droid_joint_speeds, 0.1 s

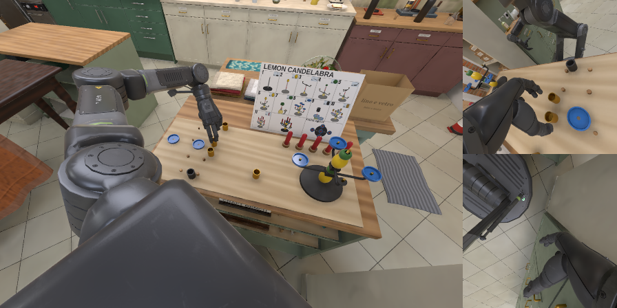R joints -32 12 1 117 1 -108 0, 38 -295 735, -86 -17 -48, 50 -10 -86, 96, tips 15 -12 123, 24 105 124, 6 106 125, -10 40 66, -21 39 60. L joints 62 77 -77 77 122 -89 -116, 337 465 933, 1 -1 -100, 34 94 -1, 69, tips 15 -4 125, 24 -89 126, 6 -89 126, -10 -40 66, -21 -39 59. Torso joints 371. Base. Head 44 53. Camera 43 53 1454, 43 41 -80, 69 -72 0

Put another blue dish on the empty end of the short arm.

[0.00, 0.00, 0.00, 0.00, 0.00, 0.00, 0.00, 0.00, 0.000, 0.000, 0.000, 0.000, 0.000, 0.000, 0.000, 0.000, 0.000, 0.000, 0.000, 0.000, 0.000, 0.000, 0.000, -0.23, -0.05, -0.07, -0.43, -0.13, -0.12, -0.77, 0.27, 0.000, 0.000, 0.000, 0.000, 0.000, 0.000, 0.000, 0.000, 0.000, 0.000, 0.000, 0.000, 0.000, 0.000, 0.000, 0.000, 0.000, 0.000, 0.00, 0.00, 0.00]
